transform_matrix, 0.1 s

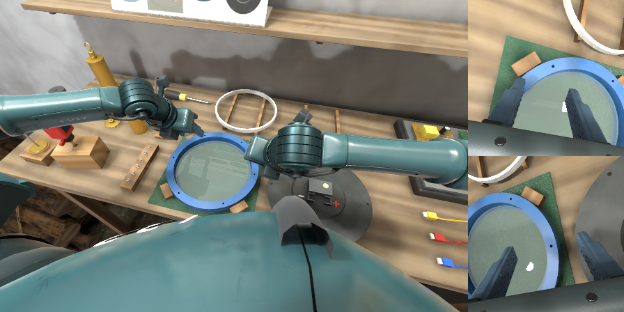R 408 19 102, 47 22 -86, -1 -97 -25, 75. L 471 237 83, 46 -18 -87, -1 -98 19, 51. Base. Head 14 53. Camera 101 18 518, 58 15 -80, 24 -97 0
right matrix: 0.885 -0.005 0.465 0.408 -0.122 -0.967 0.221 0.019 0.449 -0.253 -0.857 0.102; gripper: 0.075
left matrix: 0.886 -0.013 0.463 0.471 0.078 -0.981 -0.177 0.237 0.456 0.193 -0.869 0.083; gripper: 0.051
base: 0.000 0.000 0.000
head: 0.244 0.925

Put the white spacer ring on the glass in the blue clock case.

right matrix: 0.884 -0.005 0.467 0.403 -0.102 -0.978 0.182 -0.023 0.456 -0.208 -0.866 0.107
left matrix: 0.887 -0.013 0.462 0.518 0.054 -0.990 -0.130 0.233 0.459 0.140 -0.877 0.081; gripper: 0.043
